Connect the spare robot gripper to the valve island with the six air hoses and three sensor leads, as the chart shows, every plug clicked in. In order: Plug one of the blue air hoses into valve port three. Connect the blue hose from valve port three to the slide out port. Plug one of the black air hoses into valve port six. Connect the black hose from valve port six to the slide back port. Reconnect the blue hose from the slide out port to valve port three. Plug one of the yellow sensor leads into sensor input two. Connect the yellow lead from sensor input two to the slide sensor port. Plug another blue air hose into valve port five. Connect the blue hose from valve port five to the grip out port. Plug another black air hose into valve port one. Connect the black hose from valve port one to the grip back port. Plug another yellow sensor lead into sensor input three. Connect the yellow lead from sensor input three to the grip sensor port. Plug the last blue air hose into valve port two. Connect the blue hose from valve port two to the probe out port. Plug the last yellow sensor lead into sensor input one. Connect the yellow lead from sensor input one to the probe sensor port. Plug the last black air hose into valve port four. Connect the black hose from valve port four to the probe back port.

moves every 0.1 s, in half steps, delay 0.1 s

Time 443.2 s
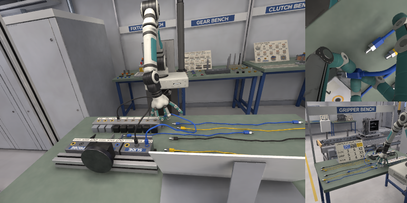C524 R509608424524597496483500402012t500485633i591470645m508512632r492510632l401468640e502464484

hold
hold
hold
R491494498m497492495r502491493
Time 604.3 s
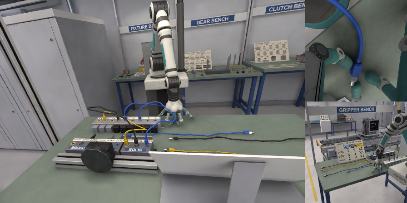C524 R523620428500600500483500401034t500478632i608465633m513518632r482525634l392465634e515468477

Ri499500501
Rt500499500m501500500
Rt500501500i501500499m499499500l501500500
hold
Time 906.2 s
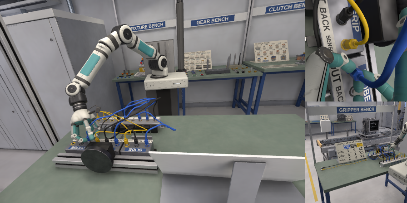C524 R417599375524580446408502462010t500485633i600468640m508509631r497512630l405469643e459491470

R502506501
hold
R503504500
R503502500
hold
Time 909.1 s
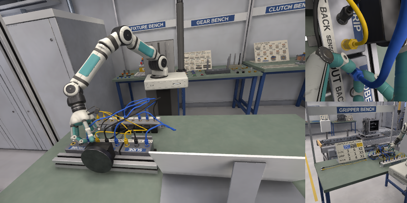C524 R417600374525583451408505462010t500485633i600468640m508509630r497512630l405469643e459493469

R502498504
R502498507
R501500506
R501502506
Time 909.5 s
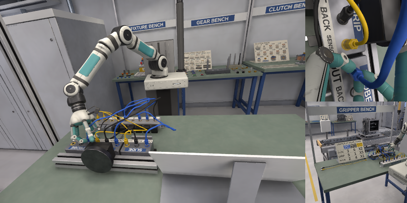C524 R417600375525583450408505462010t500486633i600468640m508509631r497512631l405469643e459492469

R502504501
hold
R502506501
hold
hold
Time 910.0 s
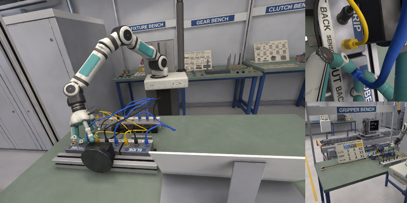C524 R417600374525583450408505462010t500485633i600468640m508509630r497512630l405469643e459493469

R502506504
R505502504
hold
R505500504
R504500501
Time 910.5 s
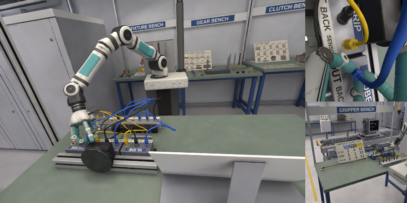C524 R417600375525583450408505462010t500486633i600468640m508509630r497512631l405469643e460492469

R507500500
R506498499
R503498500501500498500
R506500502
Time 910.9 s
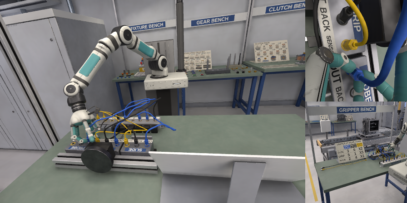C524 R417600374525583451408505462010t500486633i600468640m508509630r497512631l405469643e460493469

R506502502
R504504501
R504506501
R503506502
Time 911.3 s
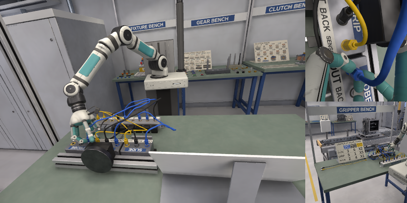C524 R417600374525583451408505462010t500486633i600468640m508509630r497512630l405469643e460493469

R504506501
R501504498
R500502500
hold
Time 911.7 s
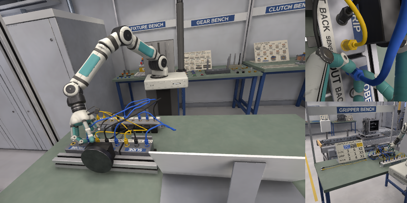C524 R417600374525584451408505462010t500485633i600468640m508509630r497512630l405469643e459493469

R499500502
R496500502
R496498502
R495496504
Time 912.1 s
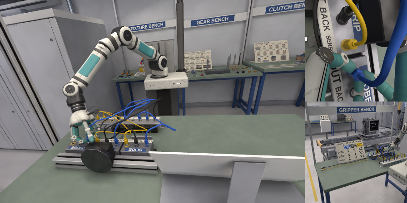C524 R417600374525583451408506462010t500485633i600468640m508509631r497512631l405469643e459493469

R499498502
R500502500
hold
R499504502
R500506503
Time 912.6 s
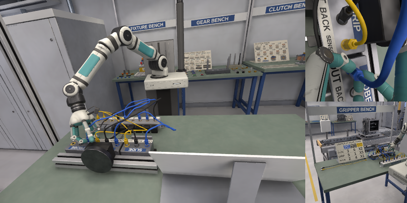C524 R417600374525583451408506462010t500485633i600468640m508509631r497512631l405469643e459493469

R500504503
R498502503
R498502506
R497500508
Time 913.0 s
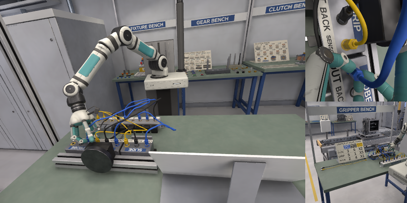C524 R417600374525583451408506462010t500485633i600468640m508509631r497512631l405469643e459493469

R500498507
R502500504
R502502501
hold
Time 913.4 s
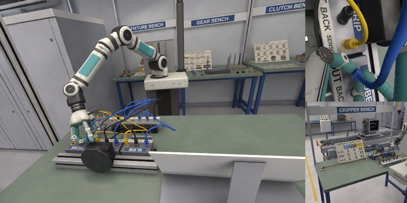C524 R417600375525583451408506462010t500486633i600468640m508509631r497512631l405469643e459493469

R500504503
hold
R504504505
R505502506
R502502507
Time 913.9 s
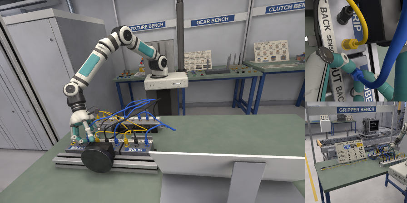C524 R417600375525583451408505462010t500486633i600468640m508509631r497512631l405469643e459492469

R505498506
R505498504
R504502501
hold
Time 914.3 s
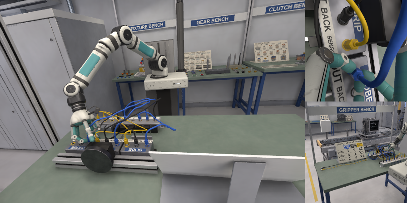C524 R417600375525583451408505462010t500486633i600468640m508509631r497513631l405469643e460492469

R503504502
R503506502
hold
R506504502
R507502500
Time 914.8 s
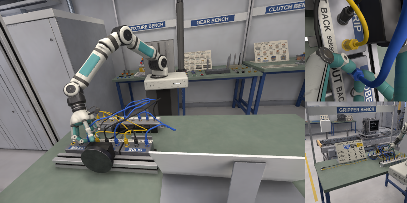C524 R417600375525583451408505462010t500486633i600468640m509509630r497513630l405469643e460492469

R509502502
R507500500
R506500499
R503502500
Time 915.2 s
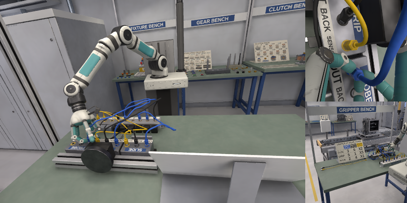C524 R418600374525583451408505462010t500486633i600468640m508509630r497513630l405469643e460492469

hold
R503504500
R504506501
R504504501
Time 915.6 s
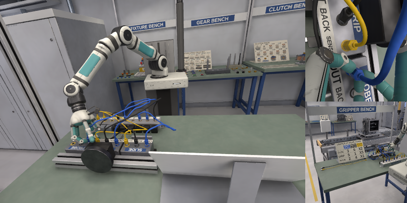C524 R418600374525583451408505462010t500486633i600468640m509509630r497513630l405469643e460493469

R502502497
R504502495
R504500498
R501498498
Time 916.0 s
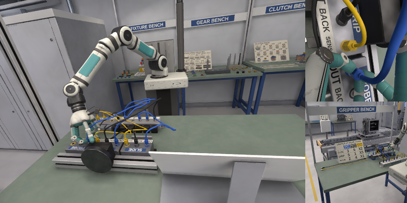C524 R418600374525584451408506462010t500486633i600468640m508509630r497512630l405469643e460493469

R500500500
R500502500
R500504500
R499504502
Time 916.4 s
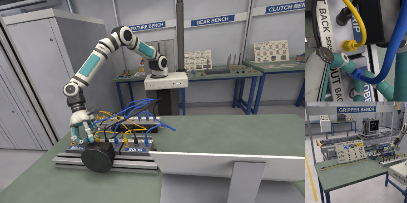C524 R418600374525584451408506462010t500486633i600468640m508509630r497512630l405469643e459493468

hold
R498504499
R497502498
R494500498
